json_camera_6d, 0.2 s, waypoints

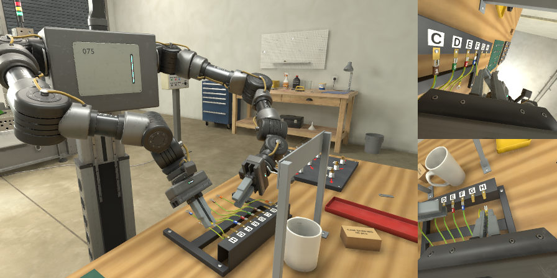R -1 208 665, 53 83 -16, -69 31 -65, 5. L 78 161 695, -58 60 -55, -25 -78 -58, 16. Camera 457, 0 -96 -27
{"right": {"position": [-0.001, 0.208, 0.665], "rotation": [0.494, -0.457, -0.740, -0.692, 0.309, -0.652], "gripper": 0.005}, "left": {"position": [0.078, 0.161, 0.695], "rotation": [0.777, 0.191, -0.600, -0.255, -0.776, -0.577], "gripper": 0.016}}

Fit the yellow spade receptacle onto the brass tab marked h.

{"right": {"position": [0.006, 0.222, 0.666], "rotation": [0.538, -0.475, -0.696, -0.697, 0.214, -0.684], "gripper": 0.000}, "left": {"position": [0.077, 0.161, 0.695], "rotation": [0.776, 0.192, -0.601, -0.256, -0.776, -0.577], "gripper": 0.016}}
